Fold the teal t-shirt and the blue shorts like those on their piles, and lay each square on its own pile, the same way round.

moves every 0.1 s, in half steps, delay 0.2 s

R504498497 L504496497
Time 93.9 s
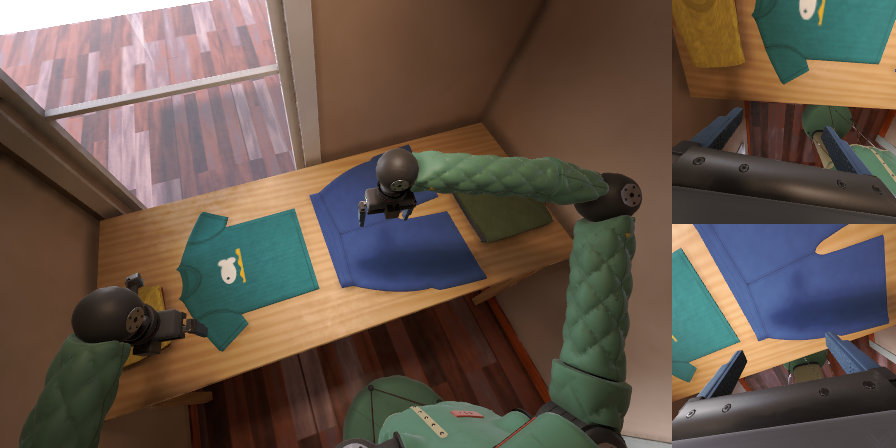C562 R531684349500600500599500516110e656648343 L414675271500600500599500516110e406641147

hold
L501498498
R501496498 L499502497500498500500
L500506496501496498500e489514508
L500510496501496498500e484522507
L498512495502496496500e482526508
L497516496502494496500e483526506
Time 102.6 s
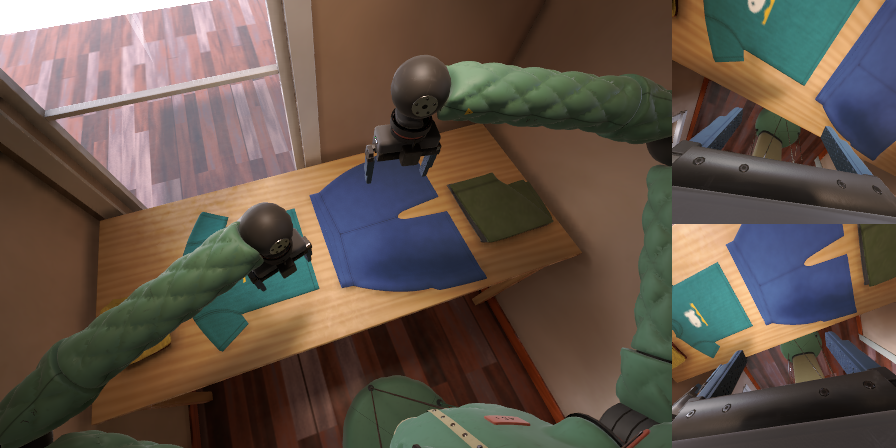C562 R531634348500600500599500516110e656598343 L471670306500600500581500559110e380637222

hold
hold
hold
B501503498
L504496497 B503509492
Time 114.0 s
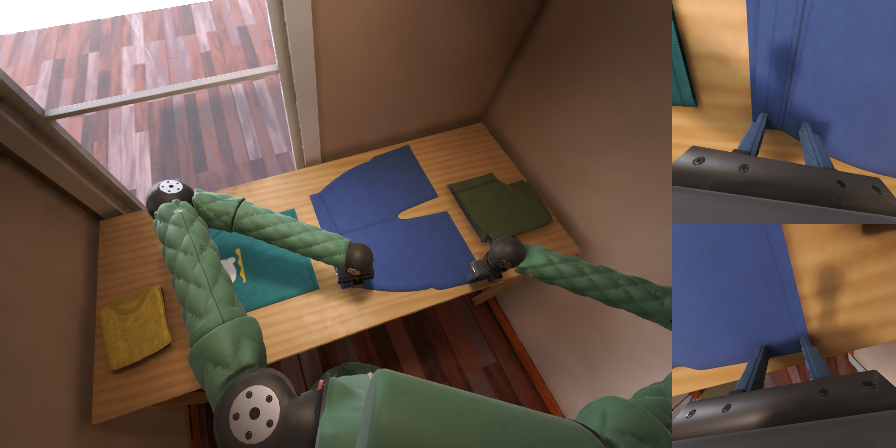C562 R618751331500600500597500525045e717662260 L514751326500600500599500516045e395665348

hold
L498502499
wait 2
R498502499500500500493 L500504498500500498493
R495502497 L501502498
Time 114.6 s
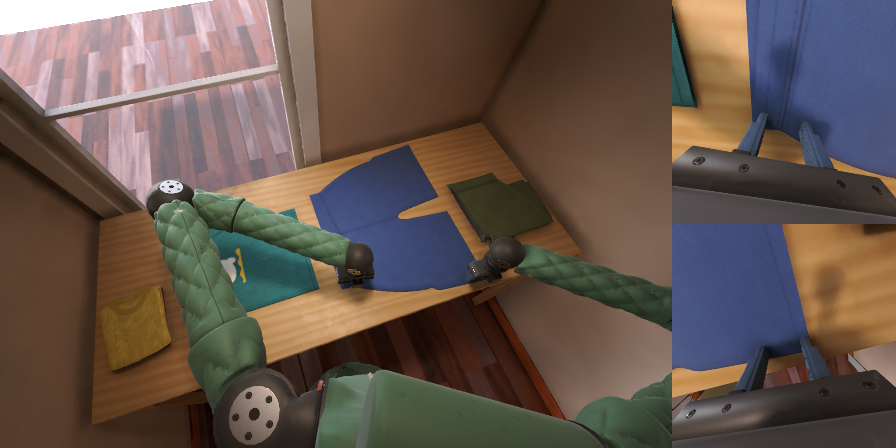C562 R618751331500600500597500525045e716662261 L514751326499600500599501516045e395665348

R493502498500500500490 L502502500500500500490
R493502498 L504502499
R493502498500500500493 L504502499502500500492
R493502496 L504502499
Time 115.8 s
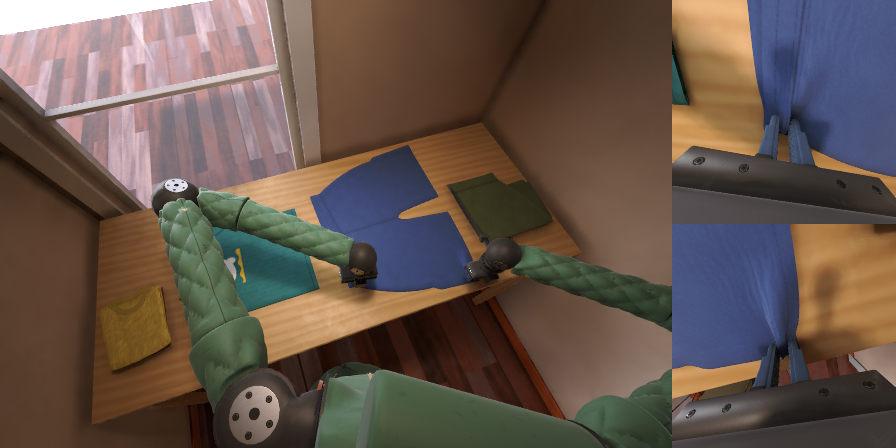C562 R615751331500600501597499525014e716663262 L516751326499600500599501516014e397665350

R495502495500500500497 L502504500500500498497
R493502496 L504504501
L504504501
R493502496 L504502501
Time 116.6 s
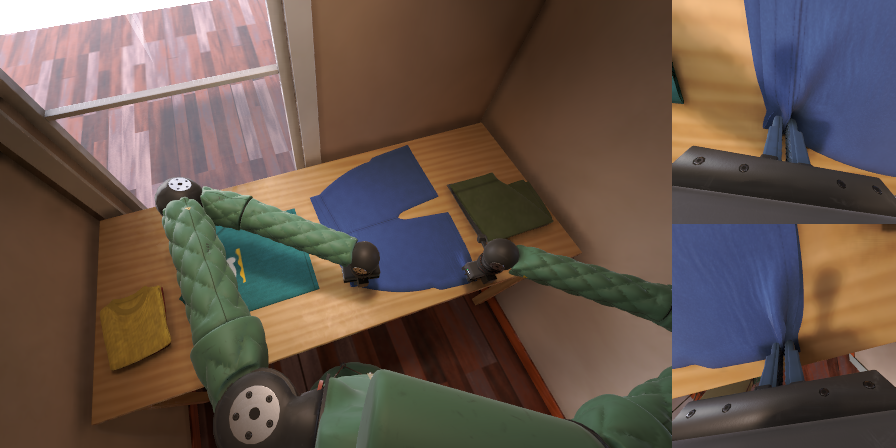C562 R614751330501600501597499525005e715663264 L518751326500600500599500516007e399666351

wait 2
R497494497499502502500 L500498500
R497482497 L500494500
R498470499 L500486498500498498500
R496460501 L498478499
R497450503 L496470501498498499490
R495442505 L496464501
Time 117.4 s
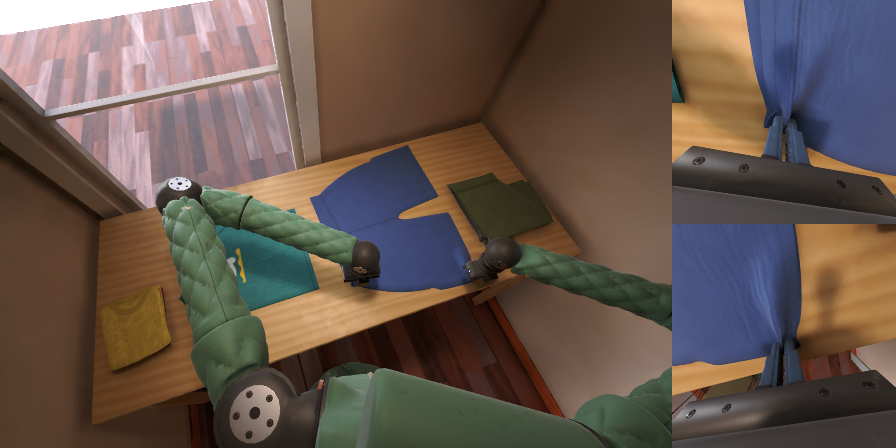C562 R613749330499600500597501524005e716662263 L518750326500600499599500517006e399665351

R494432510 L497458505496498499500
R492424516498502500500 L496452507496498499500
R489418523e492470527 L493448512496496499500e488468493
R487412530e488464534 L492446516494496500500e482466492
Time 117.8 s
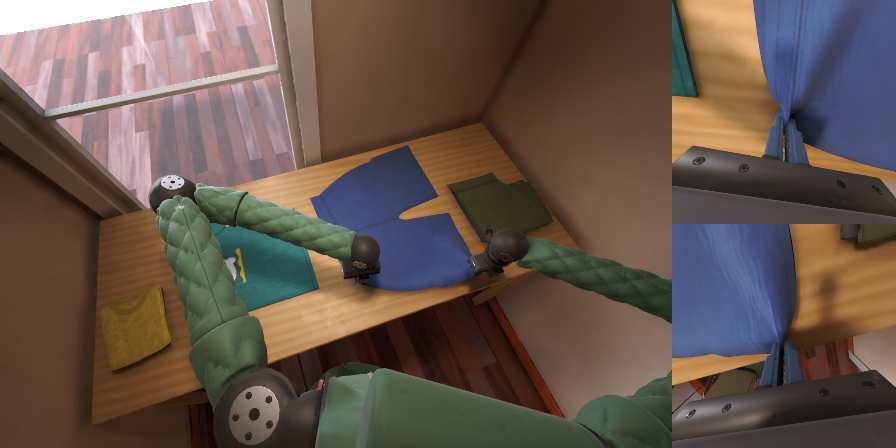C562 R613737331499600500597501524005e716659263 L518743327501600498598500518005e397662350

R484410537 L491446521494496500500
R482414544 L487448524494498500500
R480418550500502498500 L486448528496496499500
R479422555 L485452532496496499500
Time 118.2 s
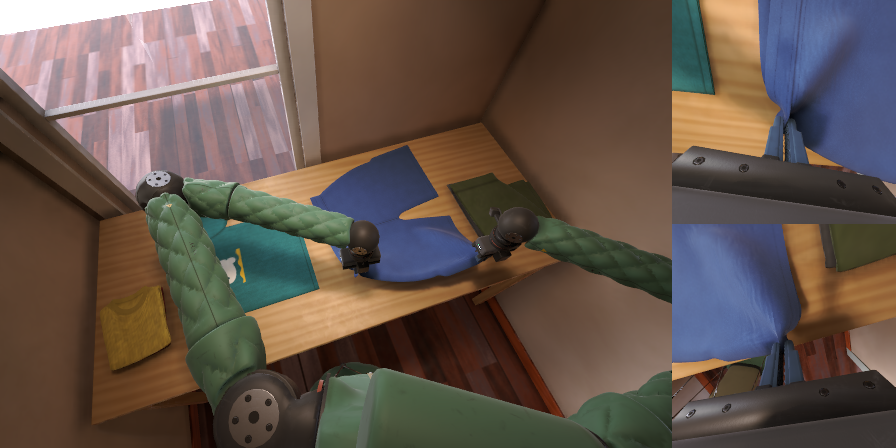C562 R611720338499600499597501523005e714652267 L517732331501600494598500520005e393655348

R476426560502502500500e469466559 L486454534496496499500
R475430564 L484458537494498500500e483482488
R474434568 L483460539496498499500e483478488
R471438575 L482460544495496497500
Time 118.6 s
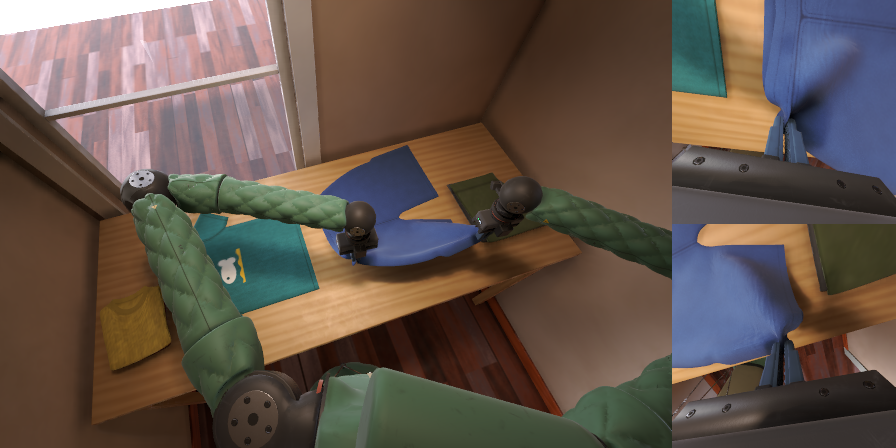C562 R607704349499600499597501522005e710645277 L514722338502599490597500523005e389650345

R471448575500502500500 L482468544496496499500
R468454580 L481472548496496499500
R467458584 L482474550496496499500
R469466584 L482476550496496499500
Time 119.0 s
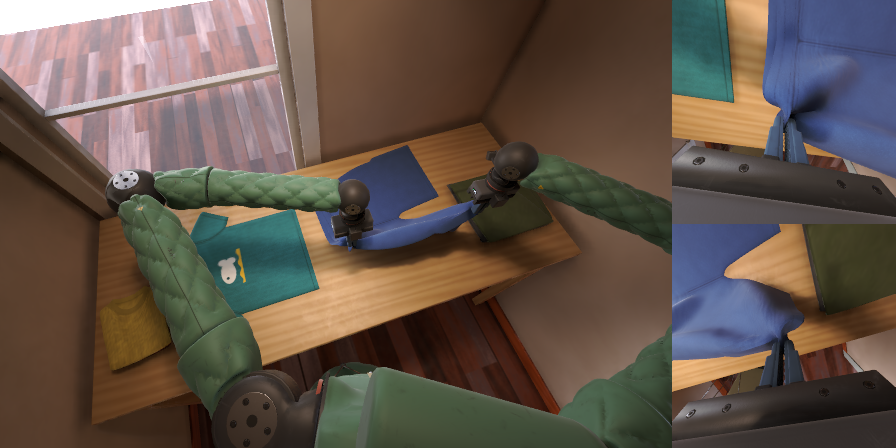C562 R601692365499600499598501522005e702639289 L511715347504599486597500525005e384646341

R468470586502502500500 L480480550496496499500
R468476586 L480484550496496499500
R471484581 L481490548496498499500
R472490577e441496560 L484492545496498499500e503500503
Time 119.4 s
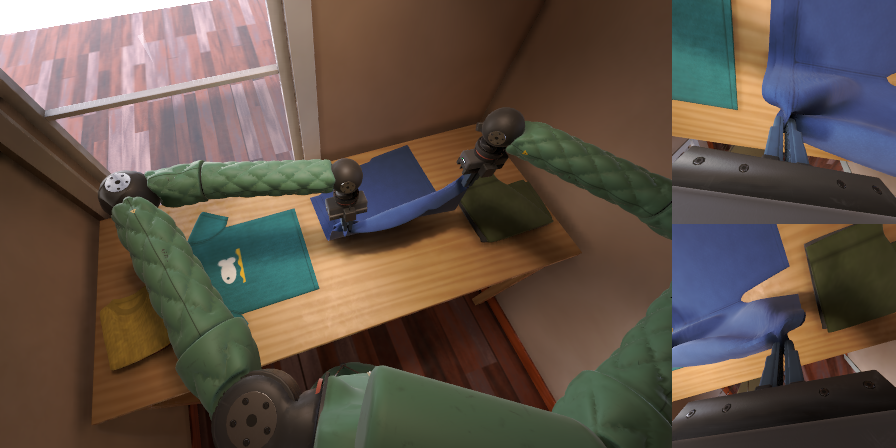C562 R594685383499600499598501521005e692636303 L507711358505598483596500528005e382645339

R477496565 L487494538498498499500
R481496556 L489494532498496499500
R483496548502502500500 L492498525
R486500536 L493500520498498500500
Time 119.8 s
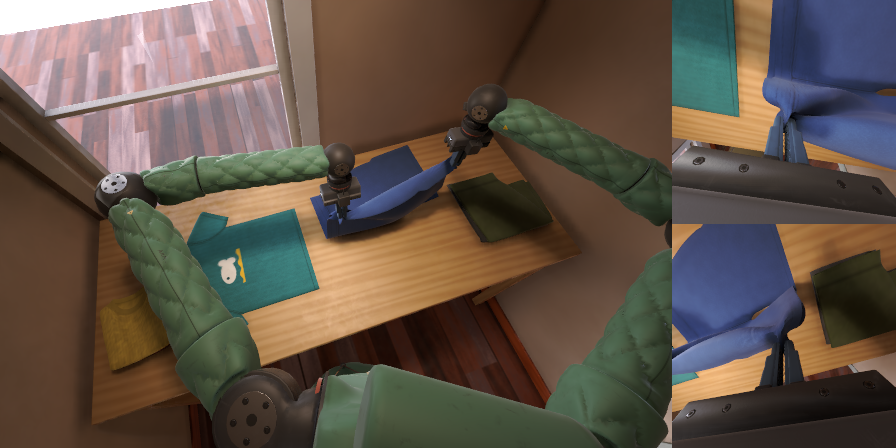C562 R588683400499600499598501521005e682634314 L503710368506598479596500529005e381645338

R490502527 L496500516
R496500517 L497498511
R498498509 L499498504500500500500
hold
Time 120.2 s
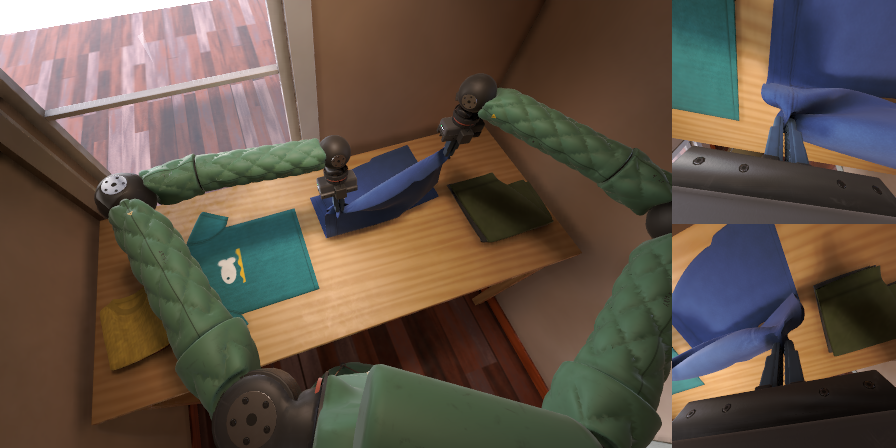C562 R585684409500600499598501520005e676635320 L502710373507597478595500531005e381646338

hold
hold
hold
R503498497
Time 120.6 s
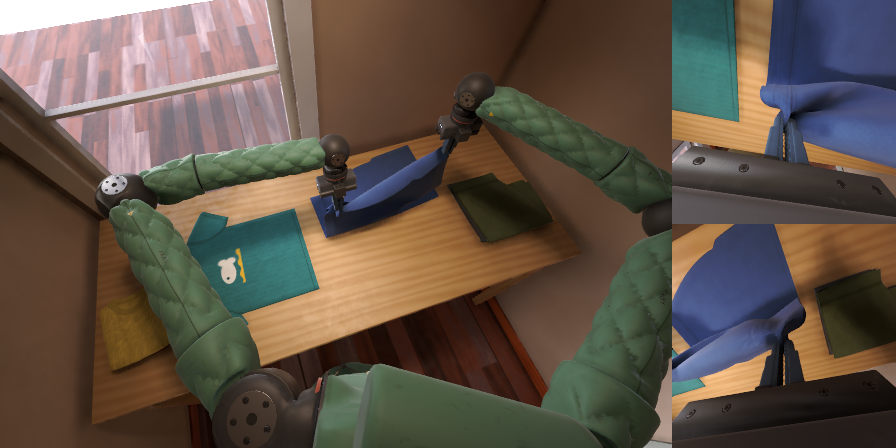C562 R585684410500600499598501520005e675635320 L501710374507597478595500530005e380646338

R505498497 L503496497
L505496497
hold
hold
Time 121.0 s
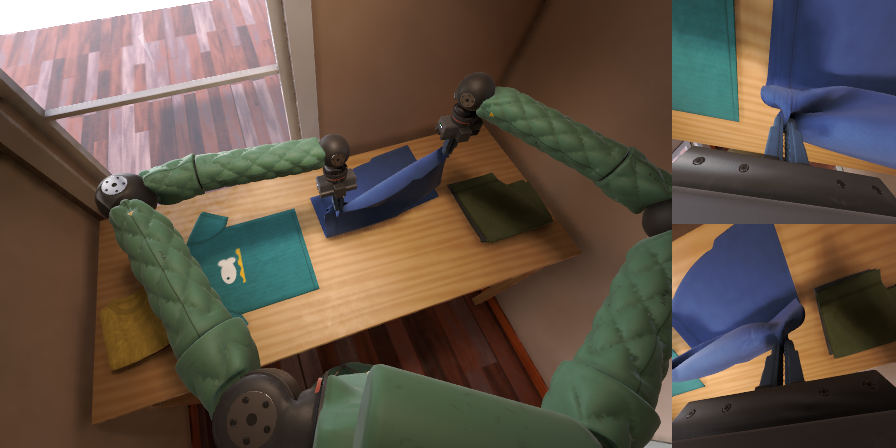C562 R585684410500600500598501520005e675635320 L501710374507597478595500530005e381646338

hold
hold
hold
hold
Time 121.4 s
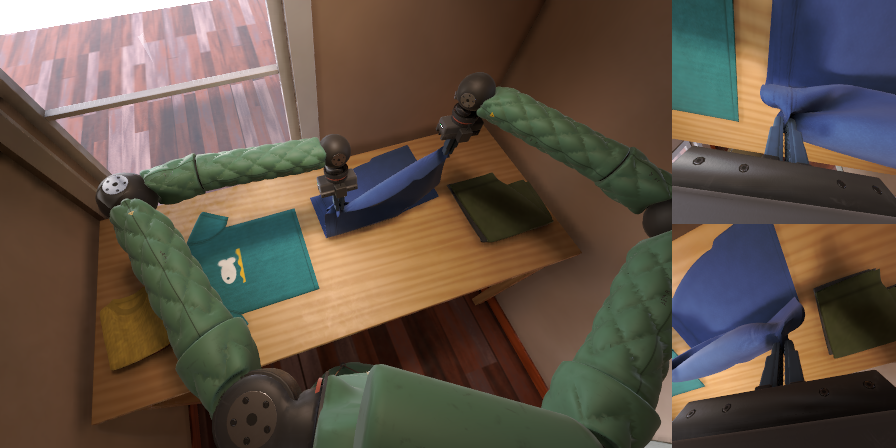C562 R585684410500600500598501520005e675635320 L502710374507597478595500530005e381646339

R503496497
hold
hold
hold
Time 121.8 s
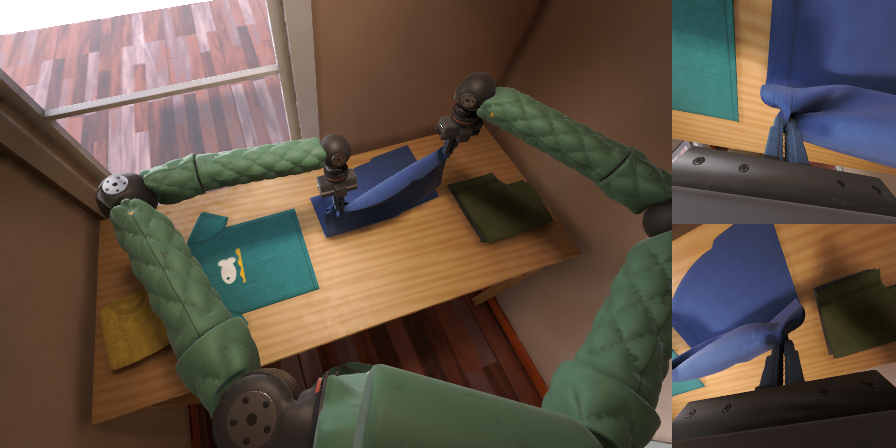C562 R585684410500600500598501520005e675635320 L502710374507597478595500530005e381646339

hold
hold
hold
hold
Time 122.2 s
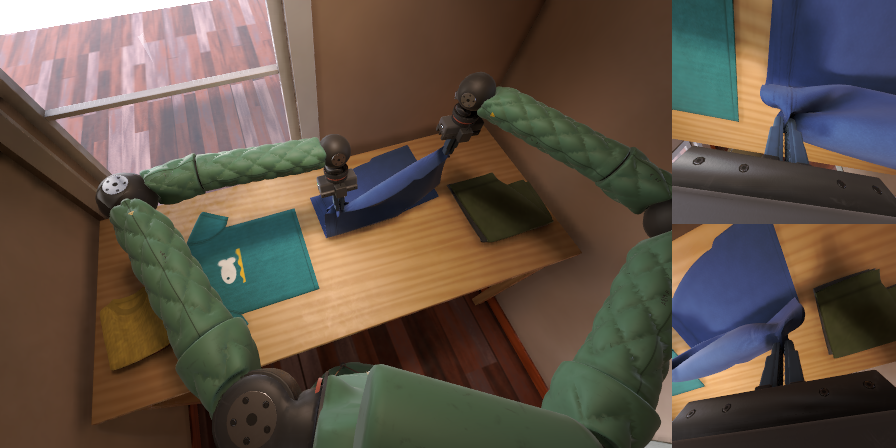C562 R585684410500600500598501520005e675635320 L502710374507597478595500530005e381646339

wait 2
R499496504 L498494500498500500500
R497494513 L497492505498498499500
R493498522 L495496512498498499500
R491502529502500500500 L494500516
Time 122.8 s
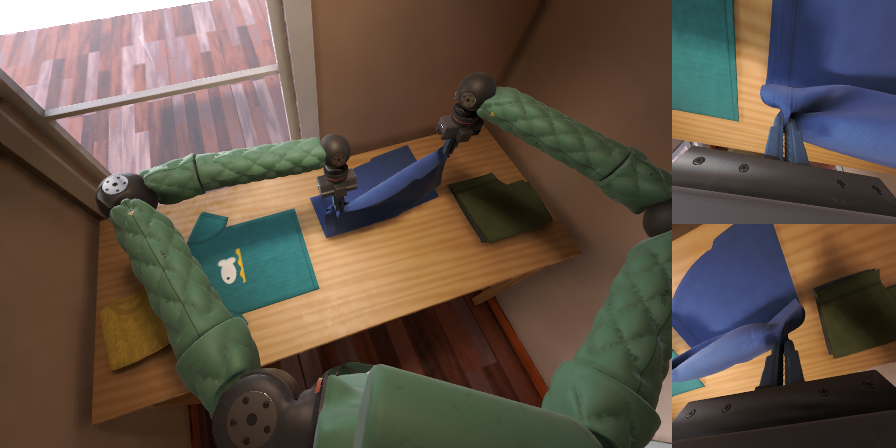C562 R585684410500600500598501520005e675635320 L502710374507597477595500530005e381646339

R487508538 L491502523498498500500
R485510547 L490504527498498500500
R481516556e443510543 L489508532496498499500
R478522561 L488512536496498499500
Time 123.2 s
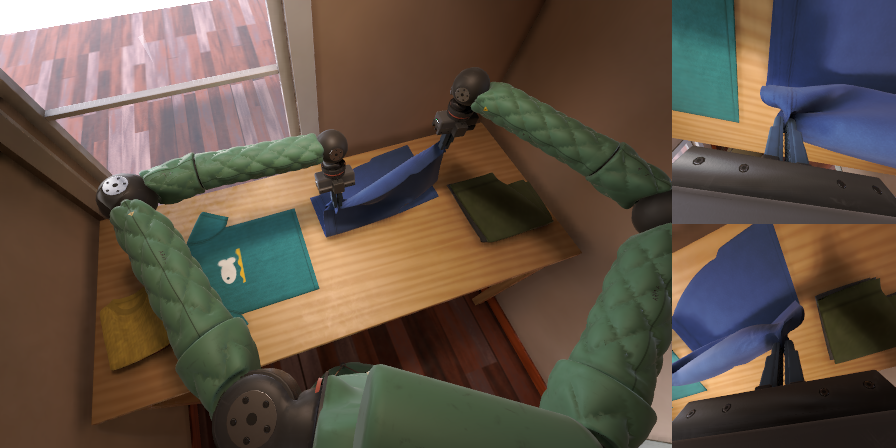C562 R583685417500600500598500520005e670635324 L500710378508597476595500531005e381647338

R478530567502502500500 L487516538496496499500
R477538572 L487522540496496499500
R476542570 L487524540498496499500e518516516
R478548567 L487526540498496499500e518514516
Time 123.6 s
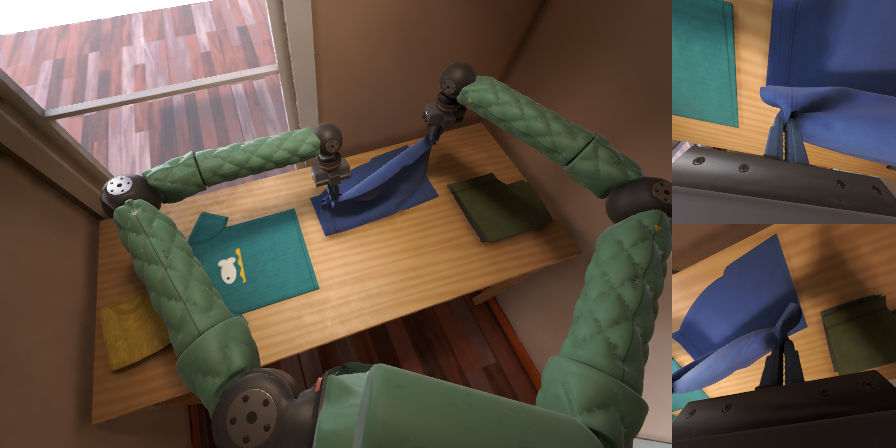C562 R578690430500600500598500519005e659637332 L497713386510596472594500533005e382649339

R481552563502502500500 L488528536496496499500e518518516
R480562559 L489534532496496499500e521524517
R481560554 L489534530496498499500
R483564549502502500500 L490536527496498499500
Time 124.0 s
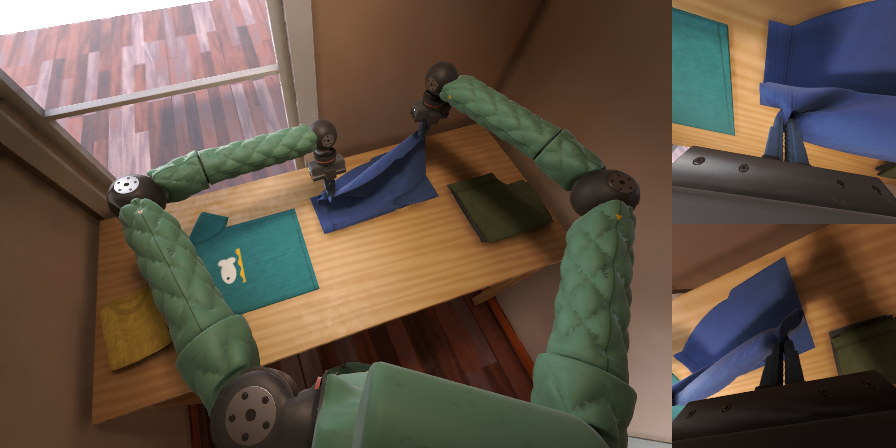C562 R573701445500600499598500519005e646643340 L494719394512595470593500536005e383651341

R486568545 L493538522496496499500
R489570538 L494540518496496499500
R489574532 L494542516495496497500
R492574525 L495542514
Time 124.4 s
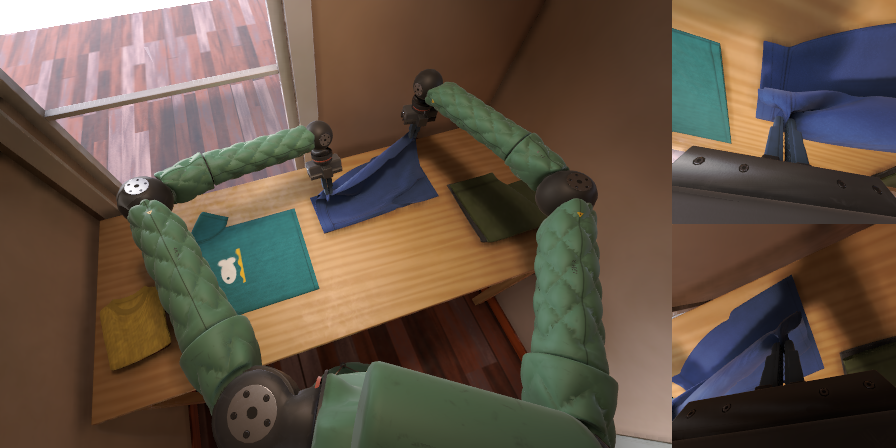C562 R569715456500600499598500518005e633651346 L492728401513593466593500538005e385655342

R494572518502502500500 L498540509498498499500e522524515
R499566513 L499536504496498499500
R500554506 L500530500496498499500
R500550502 L500528498498498499500
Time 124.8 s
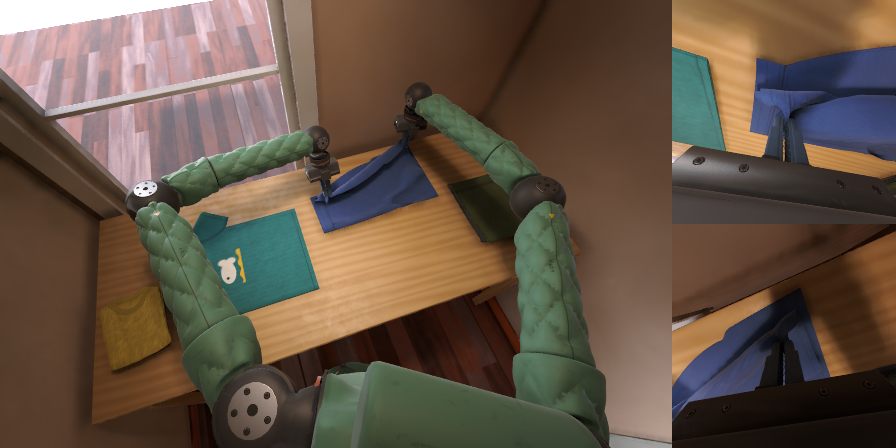C562 R567731463500600499599500517005e623660348 L491737404516592464592500539005e387660344

R502538500 L501522498
R500530498 L501518496498498500500
R501522498 L503510495498498500500
R501516498 L501506498
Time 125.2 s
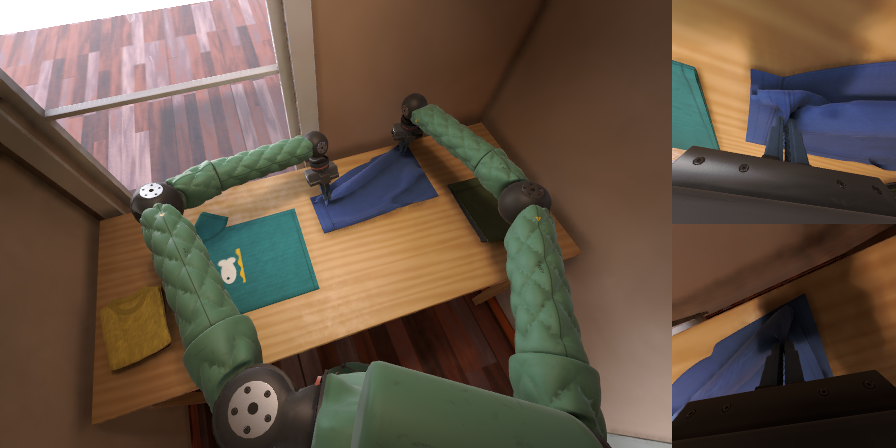C562 R567742464500600500599500517005e620666349 L491744405517591462591500541005e388663344

L501502498
hold
R503496497500502500500
hold
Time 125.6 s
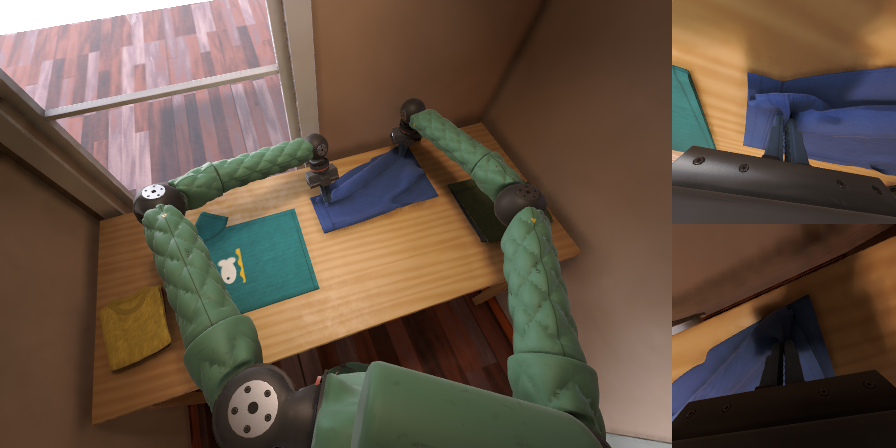C562 R566747464500600500599500517005e618668349 L491746404518591461591500542005e388664344

hold
R502488493500502500500 L501494496498498500500
R502480491500506500500 L502488493499496502500
R504470491500510500500 L504484491497494503500
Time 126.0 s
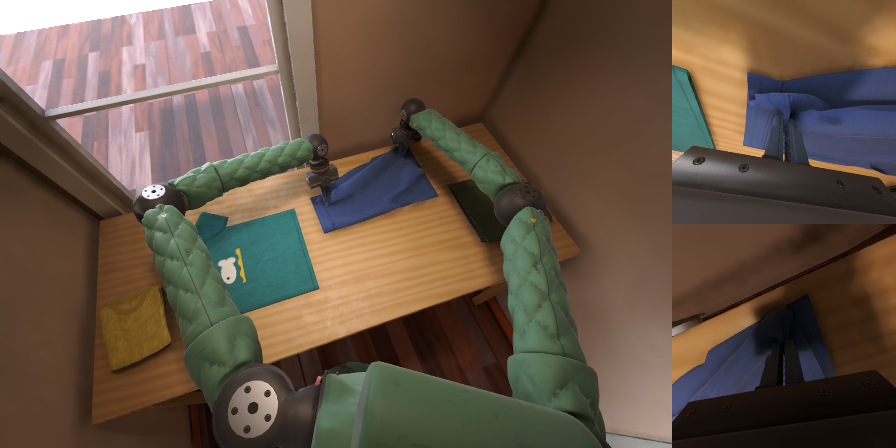C562 R567747464500600500599500516005e618668349 L491746404518591462591500542005e388664344

R505464486500512498500 L503478489497492505500
R508456482500514498500 L505474486495490505500
R507450480500518498500 L506470484495490505500
R510440475498522499500 L508468482494488508500e516490513
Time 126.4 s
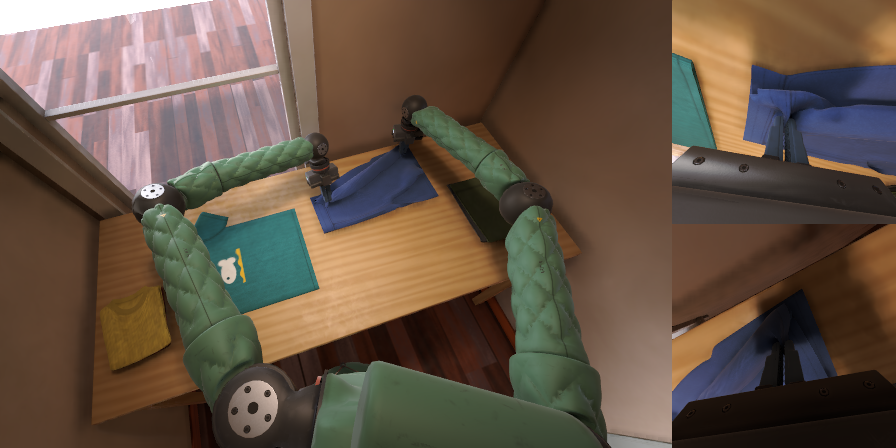C562 R567742463500600499599500510005e621665348 L491743403518590461589502545005e388663344

R509436471498524499500 L507466480492484508500e513484511
R513436468498526499500 L509464477492484508500e510490508
R512436466497526497500 L509464477492484508500e510494508
R512438464495526497500 L509464477492484510500
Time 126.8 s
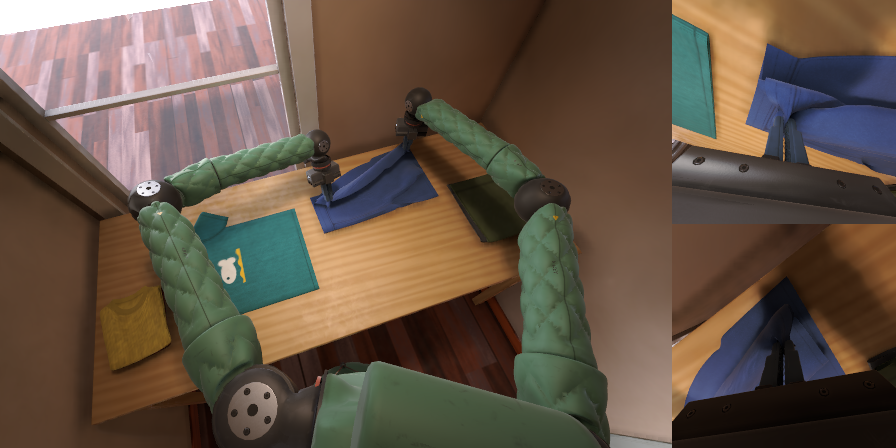C562 R568731458502600498600498495005e628659347 L493738400517589458584509553005e388660344

R511442462496526499500 L508466475492484510500
R513440462498526499500 L510466475492484508500
R515446459498526499500 L510470475492484508500
R515448459498526499500 L510470473492482508500
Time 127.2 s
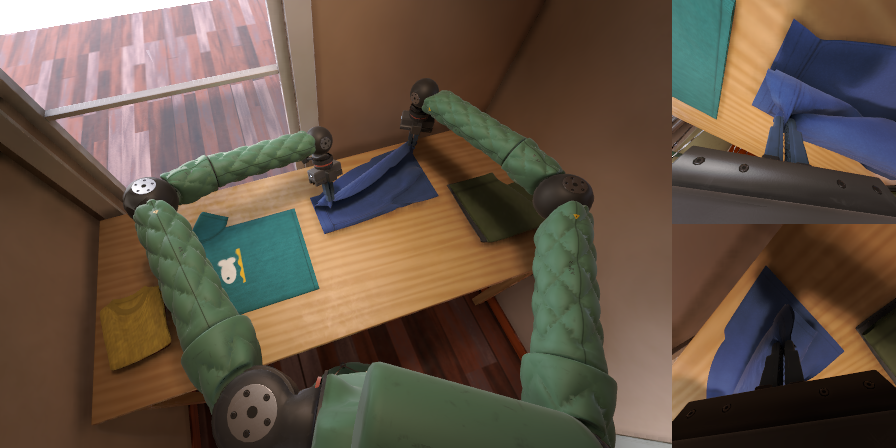C562 R570718451503600495597496477005e636652345 L494731396516588455577517562005e387656343

R514450457495526497500e509480496 L510470473494482510500
R514452455495528495500e507480496 L512472472494482510500
R516452455495528495500e511482493 L512472472496482509500
R517456452494528493500e512482491 L511474470497482511500
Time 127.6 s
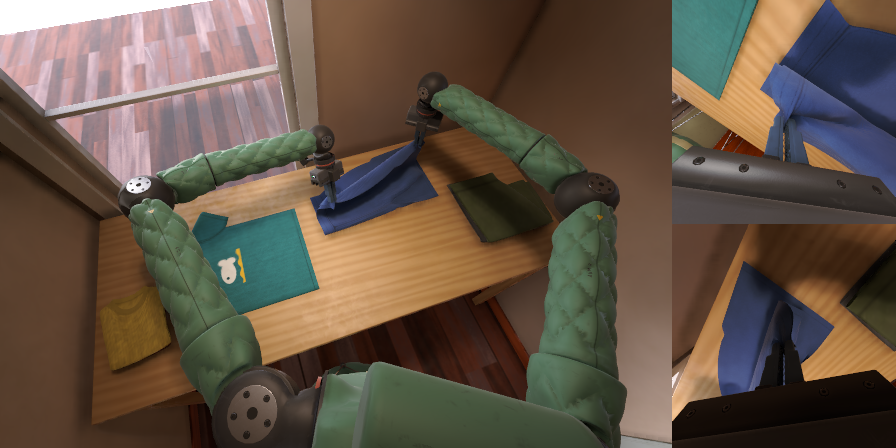C562 R573708443503600493591494459005e644646341 L496725390517587453567525570004e386654343

R520456450494530493500 L512474472497482511500
R519458446494530493500 L513474470497482511500
R521460445496530493500 L513476470497480511500
R520460441496530493500 L515476468495480512500
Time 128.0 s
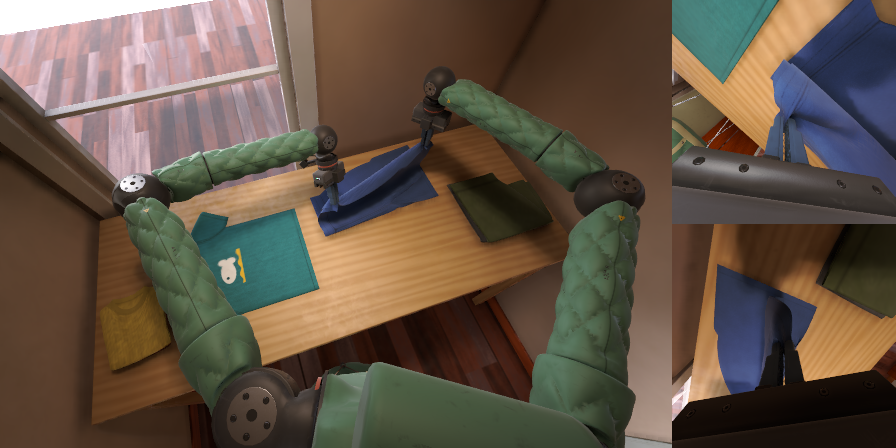C562 R576699433506599488580488441005e650640338 L498720385517586453556531577004e385651342

R522464439494530493500 L512478466494482510500e508488506
R522464439494528493500 L514478466496482509500
R520466439494528493500 L513480468497482511500
R518474442494526493500 L513484468497482511500
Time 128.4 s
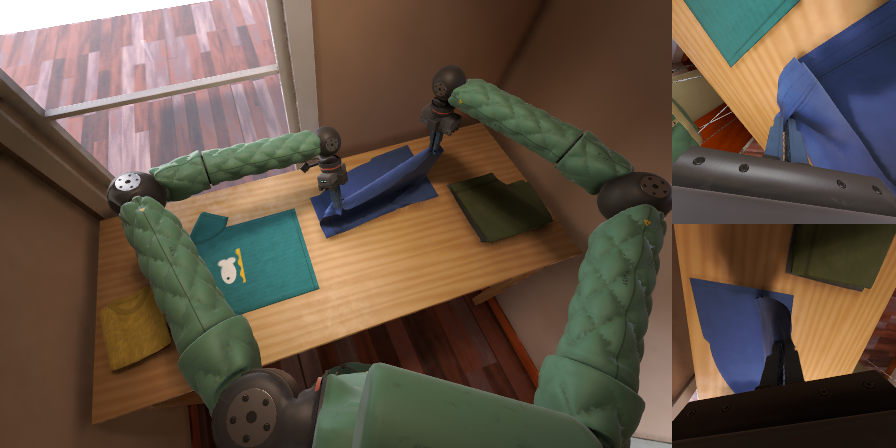C562 R580692422508598484565483426005e658635333 L501716379517586452542538583004e384648341

R520476448495524495500 L512484472498484509500
R516480455495518495500 L511486477498488507500
R514484464497516497500 L507488480497490505500
R509488471497512497500 L506490484499492504500
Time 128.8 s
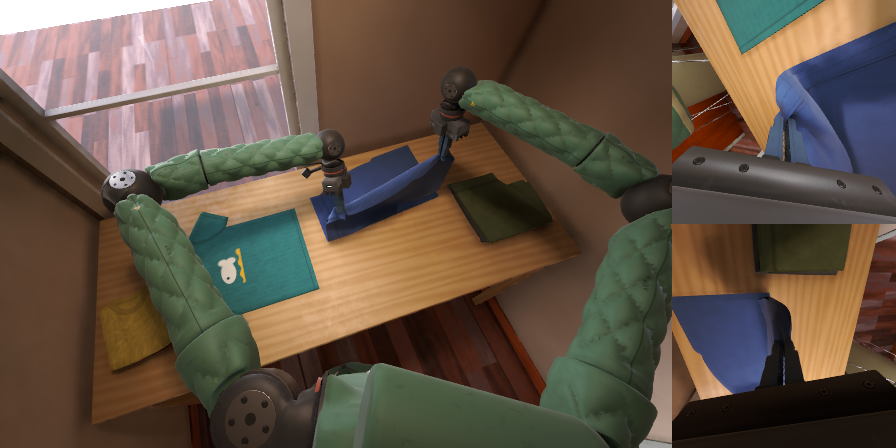C562 R584687410509597479549477416005e665631328 L504713373517587453529541586004e383645341

R509490479500508498500 L503494489
R505492488500504498500 L502494493499498502500
L501496496
R501498498
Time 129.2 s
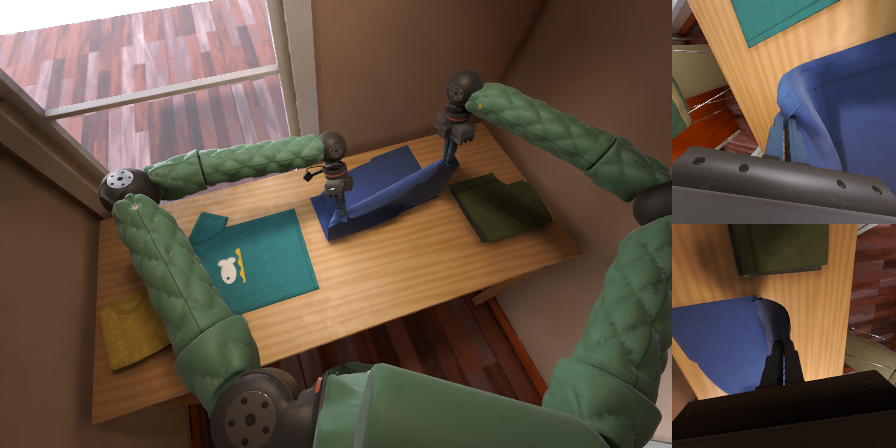C562 R585684404509597476541475412005e668630325 L505711370517587453523543587004e383644340

hold
hold
hold
hold
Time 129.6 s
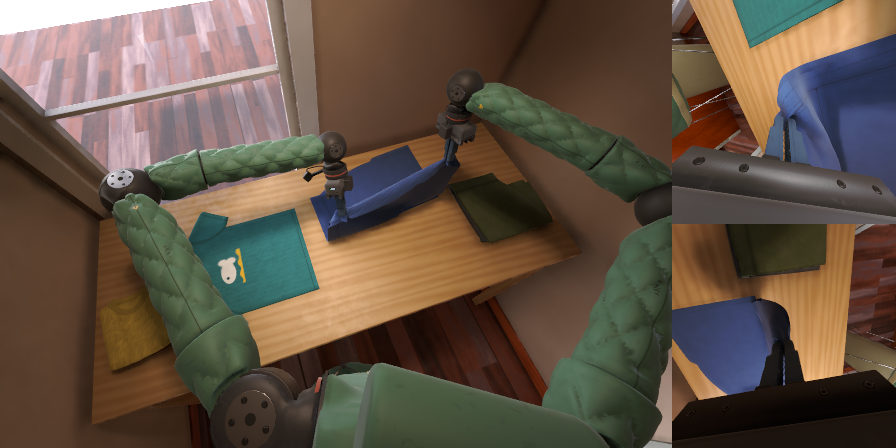C562 R586684404509597476540474412005e669630325 L505711370517586452523544587004e383644340

hold
hold
hold
hold
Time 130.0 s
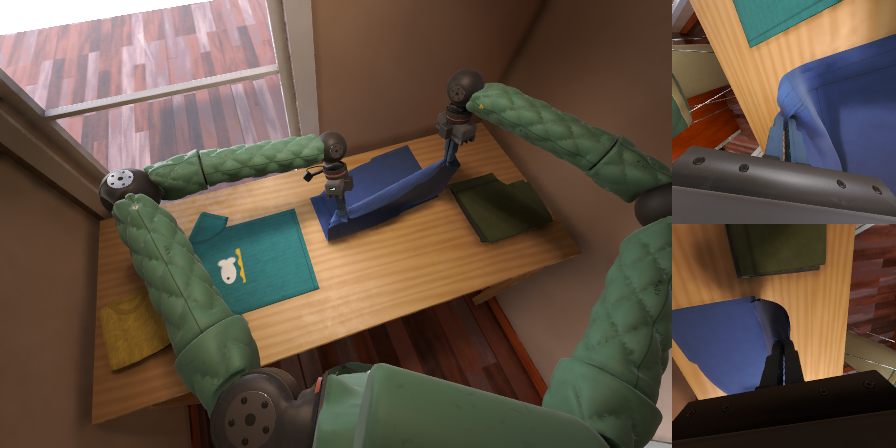C562 R586684404509597476540474412005e669630325 L505711370517586452523544587004e383644340

hold
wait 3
R501500498 L501498498
R501506498 L501500498
R501512498 L501504498
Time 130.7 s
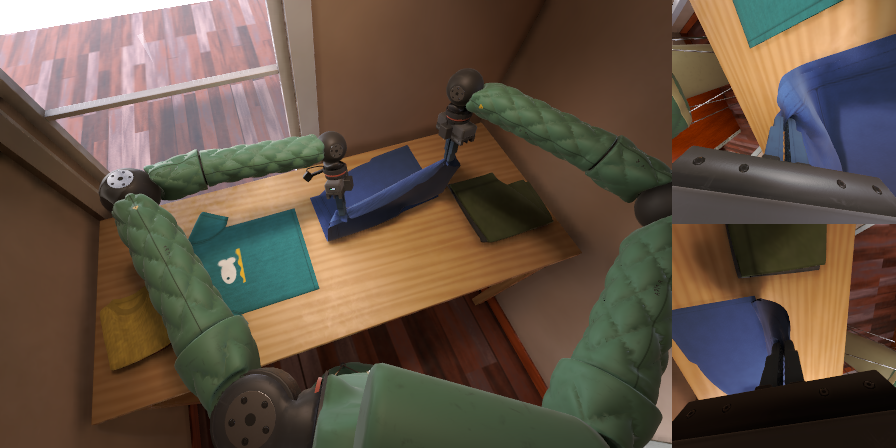C562 R586684404509597476540474412005e669630325 L505711370517586452523544587004e383644340

R502514500 L500504500
R502518501 L500506500498498500500
R500520502 L500506502
R497524505 L499508502498500500500
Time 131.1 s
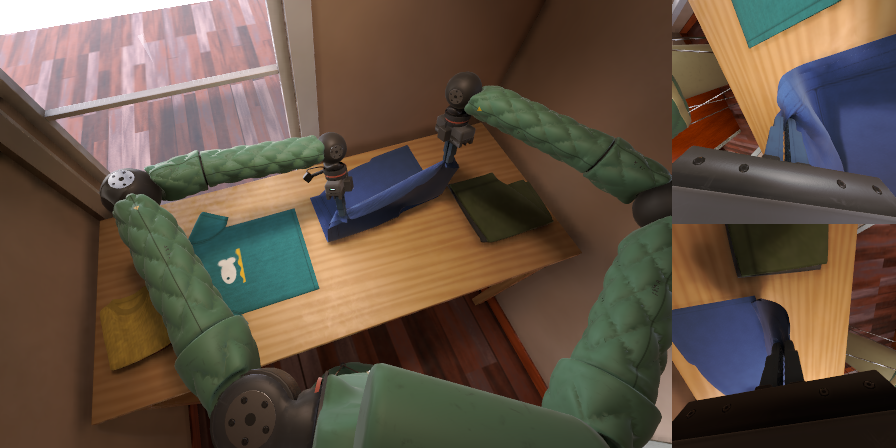C562 R586687404509597476540474412005e669631325 L505712370517586452523544587004e383645340

R496524509 L497508505498500499500
R497522513499500502500 L498510507
R496518517 L497508511498500499500
R492516525500500500500 L495506514496500499500
